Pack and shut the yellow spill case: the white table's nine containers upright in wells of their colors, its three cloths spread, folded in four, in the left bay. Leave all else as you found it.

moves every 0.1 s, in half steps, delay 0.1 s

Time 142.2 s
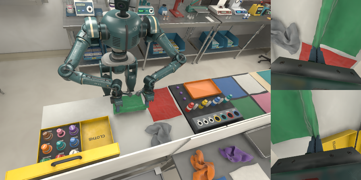C552 R498719373508596474528473408002e420660400 L550720387507596474472527592002e602658450

R489496541490500497500 L491496542490500497500
R488500542490500497500 L489500541490500497500
R488504542488500498500 L488504542490500497500
R489508541488500498500 L488508542490500497500
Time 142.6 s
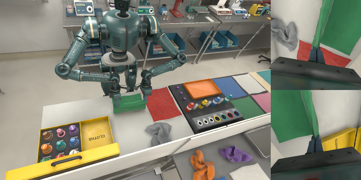C552 R495718382510594467527465410002e415661402 L548719396510594467473535590002e605659453

R489512541490500497500 L490512539490500497500
R489516538490500497500 L489516538490500497500
R489518538490500497500 L489518538488500495500
R490522536487500497500 L490522536488500495500
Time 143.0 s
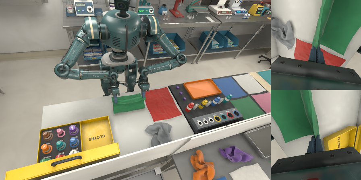C552 R493721391512590459527457414002e412664404 L545721404512591460474542587002e606662457

R492526535487500497500 L491524532488500498500
R493528530490500497500 L491526529488500498500
R495522522493500496500 L493522523491500498500
R496514515494500498500 L496516515494500498500
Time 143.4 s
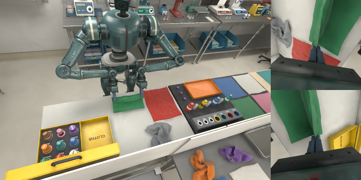C552 R491726398515586452525450418002e411669408 L543726412515586452475550583002e606667460

R499508507
L499502502
R500500500
hold
hold
